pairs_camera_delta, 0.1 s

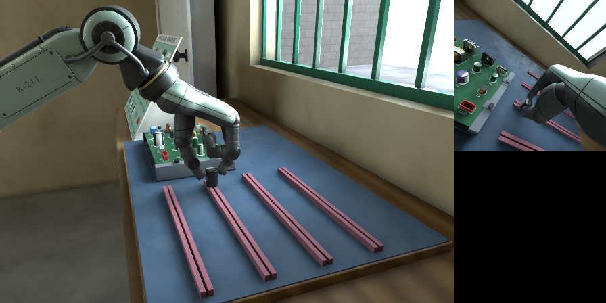R -27 29 586, 7 93 37, 96 -16 24, 10, tips 20 36 148, 21 76 149, 8 53 88, -13 49 78. Base. Camera 291, -2 -94 -35

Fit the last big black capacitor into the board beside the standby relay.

position x=+0 y=+0 z=+0 grip=+3 thumb thumb_x=+0 thumb_y=-3 thumb_z=+1 index index_x=+0 index_y=+1 index_z=+1 middle middle_x=-1 middle_y=+0 middle_z=+2 ring ring_x=+0 ring_y=+0 ring_z=+2
